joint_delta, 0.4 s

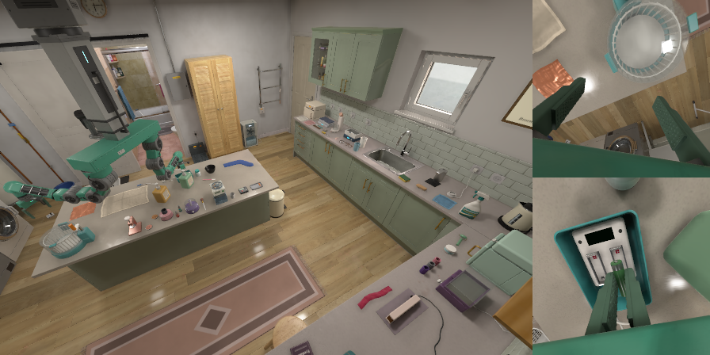R joints 74 -32 35 88 144 111 20, 93 -560 932, 0 0 -100, -77 64 1, 12. L joints 14 42 34 33 127 139 113, 623 395 1216, 0 0 -100, 0 100 0, 104. Torso joints 520. Base. Camera -1308 943 2287, 22 -75 -63, -97 -25 -4

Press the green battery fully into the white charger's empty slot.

R500516479479519463519488 B500500500
